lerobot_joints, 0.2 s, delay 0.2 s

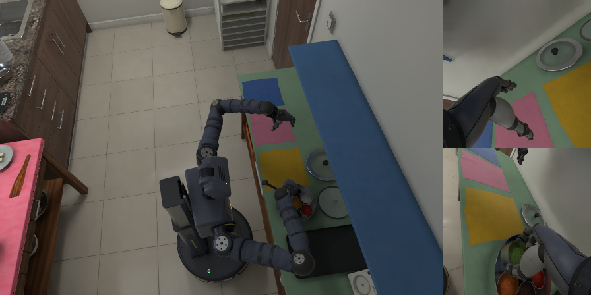R joints 118 33 -107 126 76 -53 60, 430 -8 883, 0 0 -100, 75 66 0, 35, tips 15 13 124, 15 82 126, 6 45 63, -10 42 56, -22 42 51. L joints 84 69 -58 110 73 -86 37, 530 340 953, 0 0 -100, -100 0 0, 96, tips 15 12 123, 21 -106 124, 4 -106 125, -13 -107 122, -28 -104 102. Torso joints 518. Base. Camera 52 -527 2378, 7 50 -86, 97 -23 -6
{"right_j1.pos": 117.8, "right_j2.pos": 33.1, "right_j3.pos": -106.9, "right_j4.pos": 125.8, "right_j5.pos": 76.2, "right_j6.pos": -53.3, "right_j7.pos": 60.4, "right_grip.pos": 37, "right_thumb_x.pos": 15.0, "right_thumb_y.pos": 12.8, "right_thumb_z.pos": 124.4, "right_index_x.pos": 15.2, "right_index_y.pos": 81.8, "right_index_z.pos": 125.7, "right_middle_x.pos": 6.2, "right_middle_y.pos": 44.6, "right_middle_z.pos": 63.2, "right_ring_x.pos": -10.1, "right_ring_y.pos": 42.3, "right_ring_z.pos": 56.0, "right_little_x.pos": -22.0, "right_little_y.pos": 41.7, "right_little_z.pos": 50.8, "left_j1.pos": 83.5, "left_j2.pos": 69.0, "left_j3.pos": -57.9, "left_j4.pos": 110.0, "left_j5.pos": 73.4, "left_j6.pos": -86.3, "left_j7.pos": 37.3, "left_grip.pos": 100, "left_thumb_x.pos": 15.1, "left_thumb_y.pos": 12.0, "left_thumb_z.pos": 123.1, "left_index_x.pos": 21.1, "left_index_y.pos": -105.7, "left_index_z.pos": 124.2, "left_middle_x.pos": 4.0, "left_middle_y.pos": -106.2, "left_middle_z.pos": 125.3, "left_ring_x.pos": -12.5, "left_ring_y.pos": -106.9, "left_ring_z.pos": 121.5, "left_little_x.pos": -28.1, "left_little_y.pos": -104.4, "left_little_z.pos": 102.2, "t1.pos": 517.8, "forward.pos": 0.0, "left.pos": 0.0, "turn_left.pos": 0.0}

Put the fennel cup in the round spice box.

{"right_j1.pos": 116.7, "right_j2.pos": 32.9, "right_j3.pos": -107.6, "right_j4.pos": 126.0, "right_j5.pos": 74.1, "right_j6.pos": -53.0, "right_j7.pos": 61.4, "right_grip.pos": 21, "right_thumb_x.pos": 16.5, "right_thumb_y.pos": 26.1, "right_thumb_z.pos": 123.0, "right_index_x.pos": 16.2, "right_index_y.pos": 68.2, "right_index_z.pos": 124.4, "right_middle_x.pos": 6.2, "right_middle_y.pos": 44.2, "right_middle_z.pos": 63.2, "right_ring_x.pos": -10.2, "right_ring_y.pos": 42.9, "right_ring_z.pos": 56.0, "right_little_x.pos": -21.6, "right_little_y.pos": 41.7, "right_little_z.pos": 50.6, "left_j1.pos": 83.5, "left_j2.pos": 69.0, "left_j3.pos": -57.9, "left_j4.pos": 110.0, "left_j5.pos": 73.4, "left_j6.pos": -86.3, "left_j7.pos": 37.3, "left_grip.pos": 100, "left_thumb_x.pos": 15.1, "left_thumb_y.pos": 12.0, "left_thumb_z.pos": 123.1, "left_index_x.pos": 21.1, "left_index_y.pos": -105.7, "left_index_z.pos": 124.2, "left_middle_x.pos": 4.0, "left_middle_y.pos": -106.2, "left_middle_z.pos": 125.3, "left_ring_x.pos": -12.5, "left_ring_y.pos": -106.9, "left_ring_z.pos": 121.5, "left_little_x.pos": -28.1, "left_little_y.pos": -104.4, "left_little_z.pos": 102.2, "t1.pos": 517.8, "forward.pos": 0.0, "left.pos": 0.0, "turn_left.pos": 0.0}
